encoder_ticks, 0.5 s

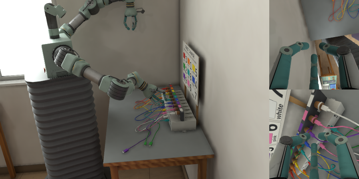R joints 56 53 -78 111 47 -95 -61, 578 -351 148, 66 -31 -68, -61 30 -73, 24, tips 0 -19 146, 17 10 146, -18 10 146. L joints 129 10 -132 43 -84 122 -110, 600 176 528, 0 0 -100, 0 -100 0, 30, tips 0 23 147, 20 -11 147, -20 -11 147. Torso joints 443. Camera -118 -1737 902, 32 86 -39, 93 -37 -7
2687,2656,1161,3312,2578,973,1359,24,0,-19,146,17,10,146,-18,10,146,3517,2167,550,2542,1092,3442,794,30,0,23,147,20,-11,147,-20,-11,147,443

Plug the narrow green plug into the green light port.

2775,2719,1214,3290,3116,659,1776,24,0,-20,146,17,10,147,-17,10,147,3517,2168,550,2544,1092,3440,797,31,0,23,147,20,-12,147,-20,-12,147,444
